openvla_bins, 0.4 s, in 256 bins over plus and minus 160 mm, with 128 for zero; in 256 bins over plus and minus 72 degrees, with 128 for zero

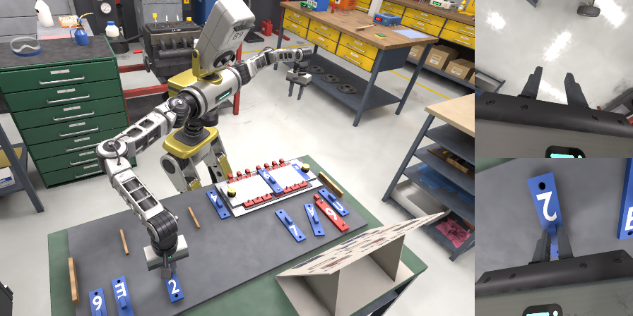R -200 331 863, -7 77 63, -90 23 -38, 13. L 289 -313 1482, -7 77 63, -79 -43 44, 40. Base. Camera 860, 7 -77 -63

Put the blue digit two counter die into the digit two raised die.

163 76 126 129 115 117 1 128 128 128 128 128 128 93 128 128 128
